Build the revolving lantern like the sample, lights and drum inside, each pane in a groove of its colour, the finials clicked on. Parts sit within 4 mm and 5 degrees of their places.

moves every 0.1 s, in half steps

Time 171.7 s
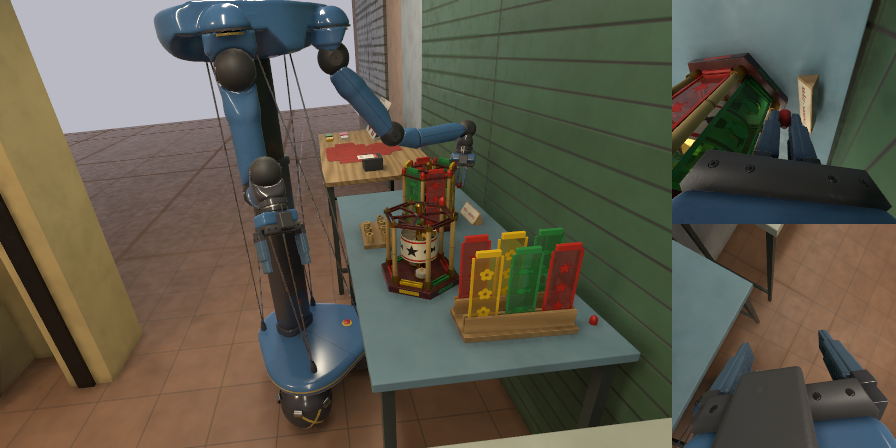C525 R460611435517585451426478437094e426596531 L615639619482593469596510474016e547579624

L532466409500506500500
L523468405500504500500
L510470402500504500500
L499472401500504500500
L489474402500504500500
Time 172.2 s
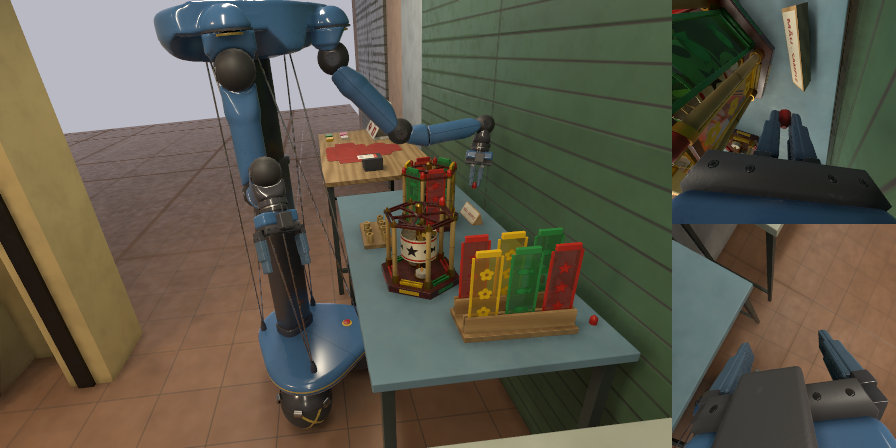C525 R460611435517585451426478437094e426596531 L620631595480593470595510470016e552575613

L480474402498504501500
L471474404498504499500
L465474406499504498500
L459476407499504498500
L458474410499504498500
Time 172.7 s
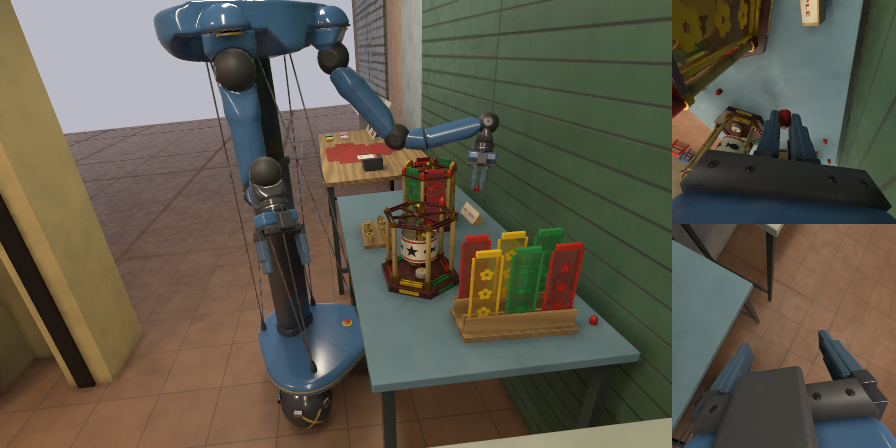C525 R460611435517585451426478437094e426596531 L612623566481594471594509466016e547578602

L456476410499504498500
L454476411499504498500
L452476413499504498500
L452476413499504498500
L452474411499502498500
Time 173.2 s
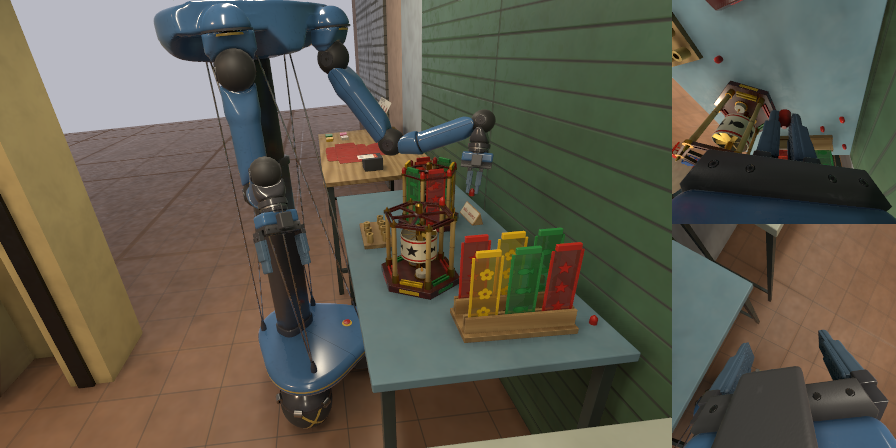C525 R460611435517585451426478437094e426596531 L599617541482594472593507463016e540580592

L452474411497502497500
L450476412497504497500
L450476414499504498500
L450474414499504498500
L450474414499502496500
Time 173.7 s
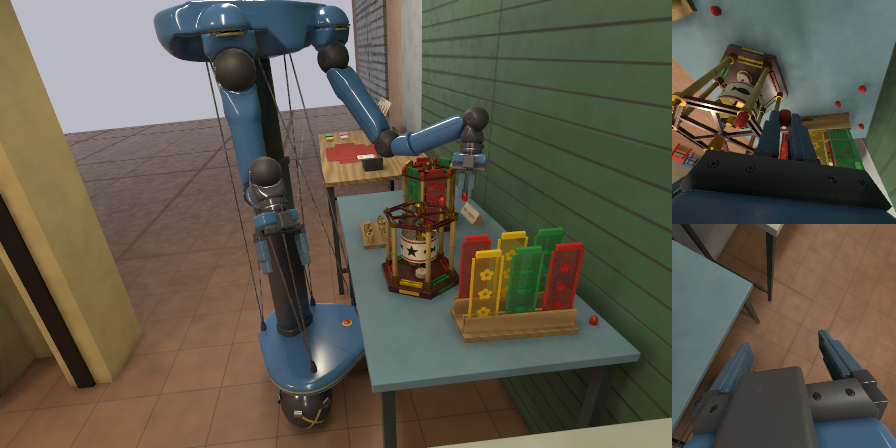C525 R460611435517585451426478437094e426596531 L586610516483594472592504460016e536578581

L448474412499502496500
L449474416499504496500
L456476427499504496500
L464482441499504496500
L476498465
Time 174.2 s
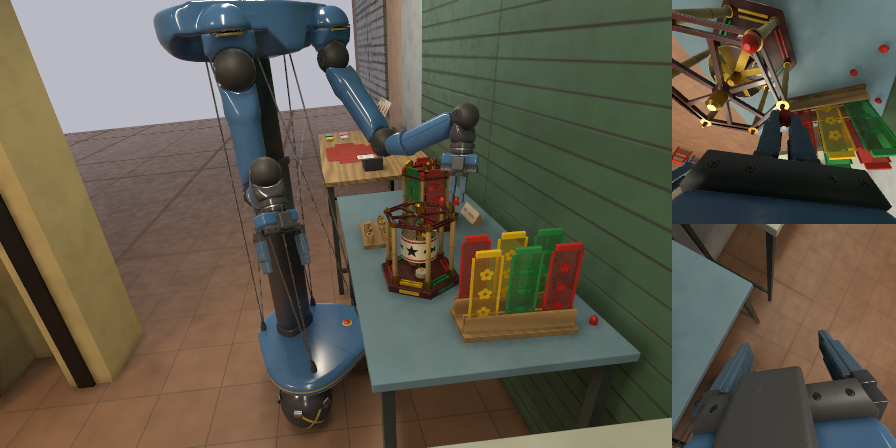C525 R460611434517585451426479437094e426596531 L574604496486595472591501458016e532574569

L490514486499502498500
L499518498
L500512500
L500506500
hold
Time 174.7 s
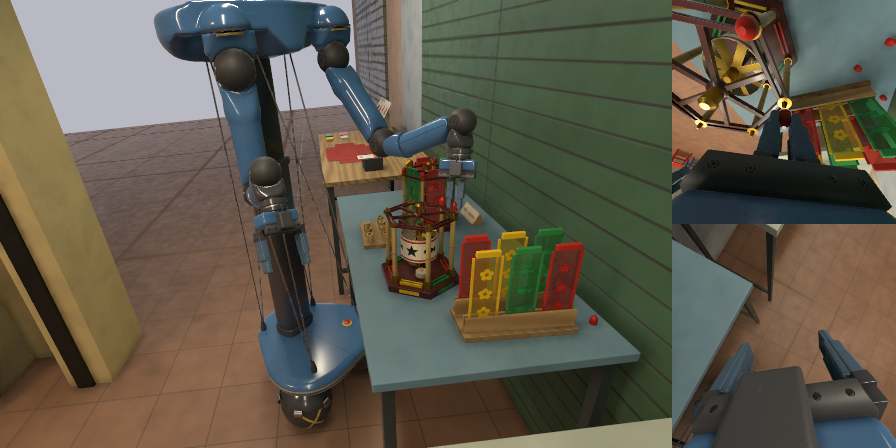C525 R460611435517585451426478436094e426596531 L572607493487595472590499456016e531574569

hold
hold
L501500502
hold
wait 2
L498502501
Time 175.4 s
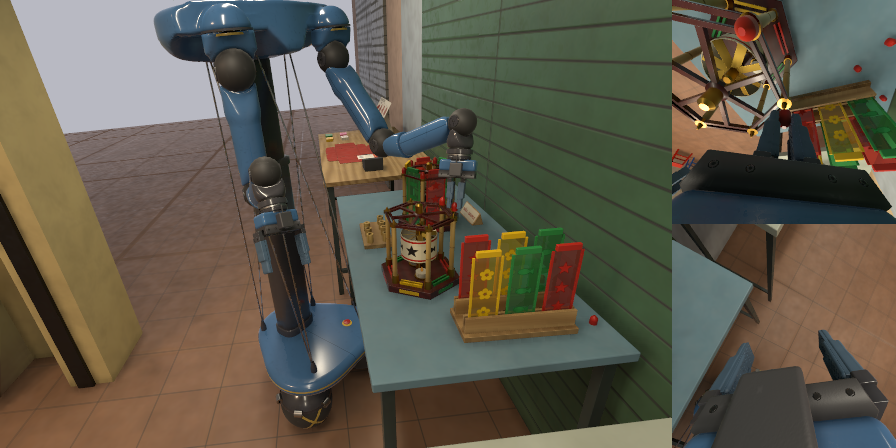C525 R460611435517585451426479436094e426596531 L572607493487595472590499456016e531575569

L497506503
L497508503502500501500
L499510502
L500510500500500500500
L500510500
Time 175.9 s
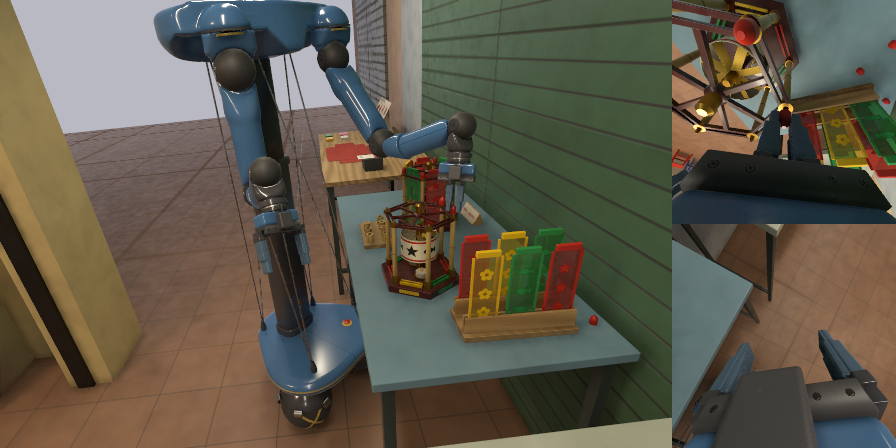C525 R460611435517585451426479436094e426596531 L571610493486595472590500456016e531575569

L500510500
L500510500
L500510500
L498510501
L498510501
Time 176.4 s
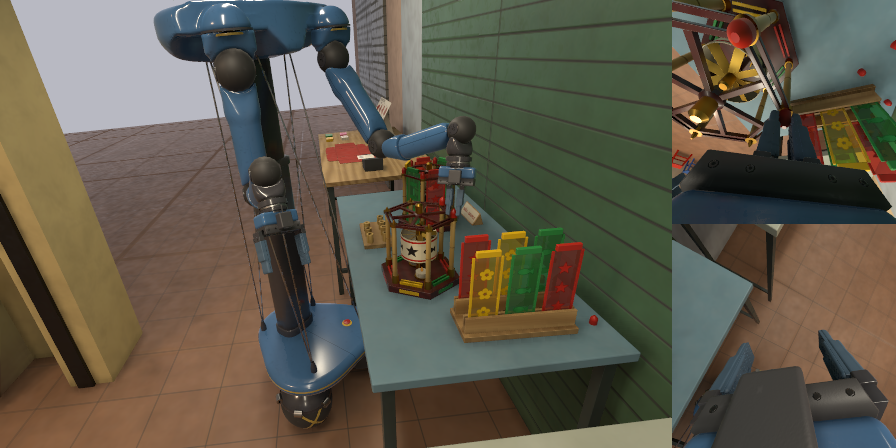C525 R460611435517585451426479436094e426596531 L571612493487595472590500456016e530576570

L500512500
L501516502
L501520502
L501524502
L499530502
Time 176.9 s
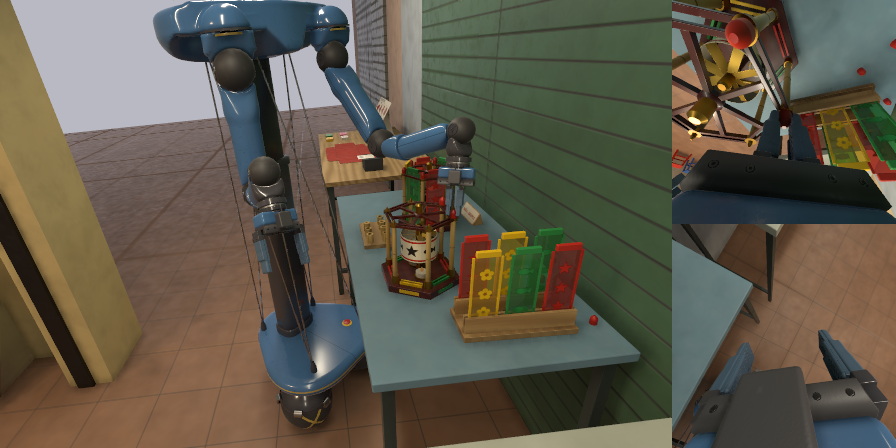C525 R460611435518585451426479437094e426596531 L571612493487595471590499456016e530576570

L503502497500500500500
L500502500502500501500
hold
hold
L499502502
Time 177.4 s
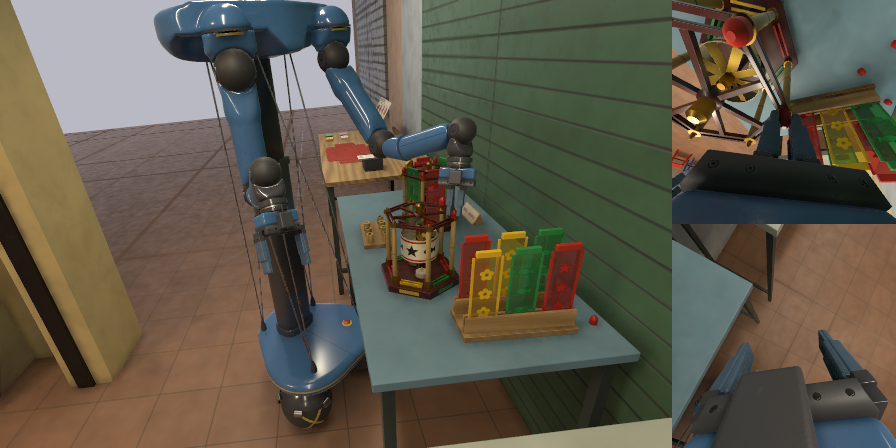C525 R460611434517585451426479436094e426596531 L572612493487595472590500456016e530576570

hold
L501502502500500500516
L499502502
L499502502502500501500
hold
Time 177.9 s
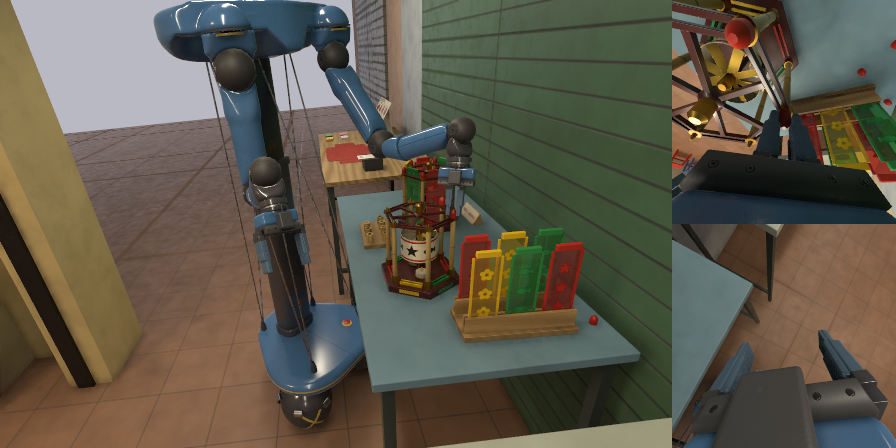C525 R460611435517585451426479436094e426596531 L571613493487595472590500456024e530576570

hold
hold
hold
hold
L502480506
L505462511
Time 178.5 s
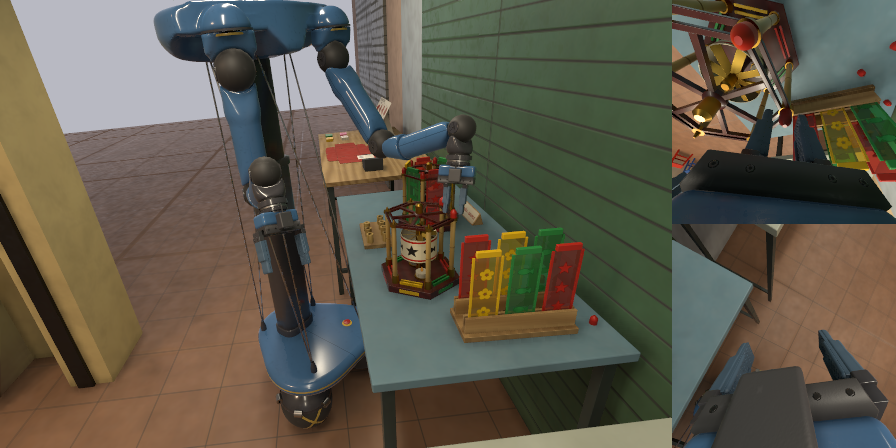C525 R460611434517585451426479436094e426596531 L572610494486595472590500456032e531576570

L507452513
L511452518501500498500
L528466534504500491500
L544484550504500484500
L557496566506500482500
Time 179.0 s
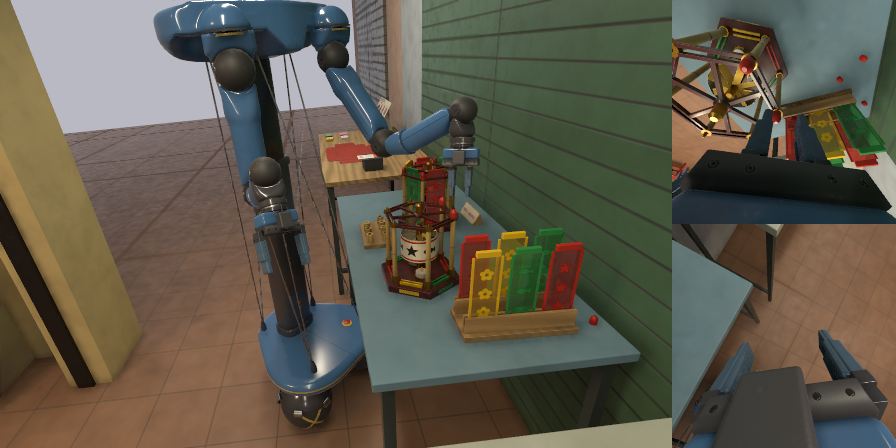C525 R460611434517585451426479436094e426596531 L578601502493596474590495456032e533576572

L566504578506500484500
L569506581507500486500
L567506584507500486500
L565504582507500486500
L563502583507500488500
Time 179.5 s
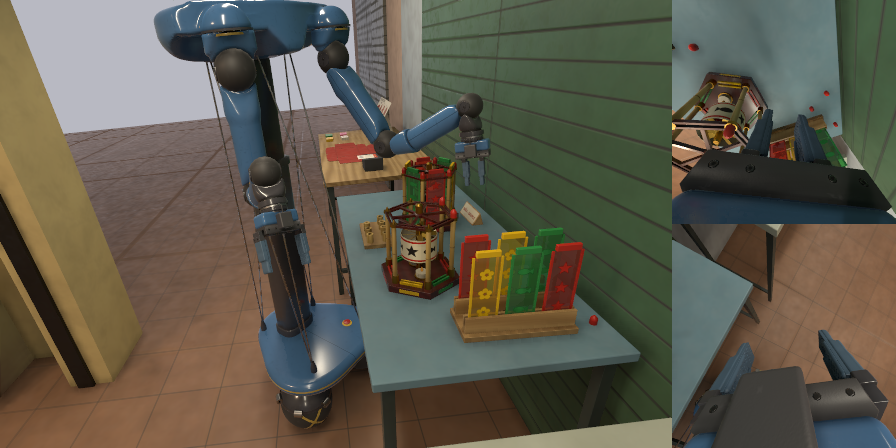C525 R460611435517585451426479436094e426596531 L598603526508598480588484456032e536579581

L561498581508500490500
L556496578508500490500
L543496563506500492500
L531496548505500495500
L515498525
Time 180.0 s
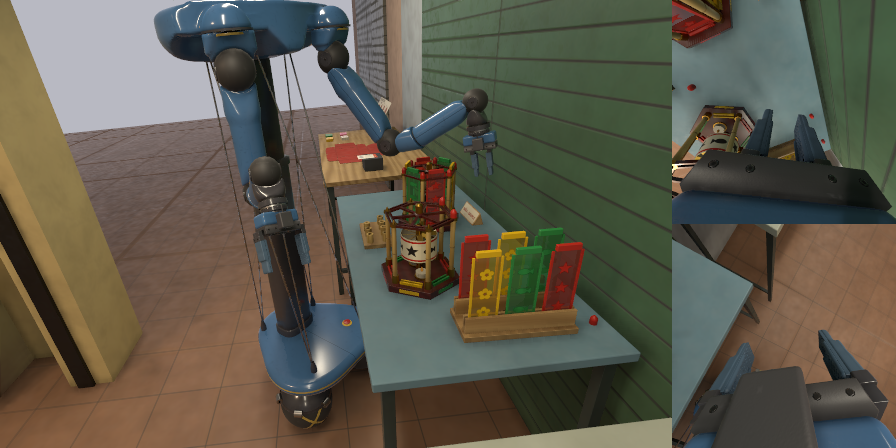C525 R460611435517585451426478436094e426596531 L610602544514598485587480455032e539580588

hold
L500500500499500498500
hold
hold
hold
B504496496
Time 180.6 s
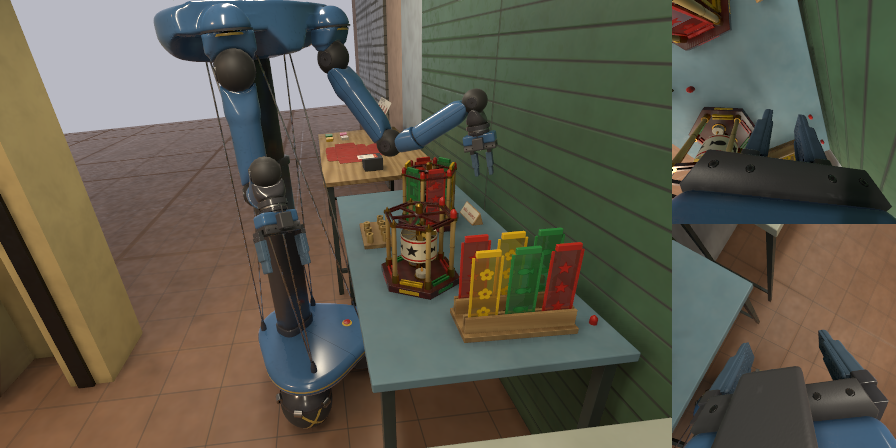C525 R460611435517585451426479436094e426596531 L610602544515598485587480455032e539580589

B511490490
B518483484
B524478479
B528474475
B530471473
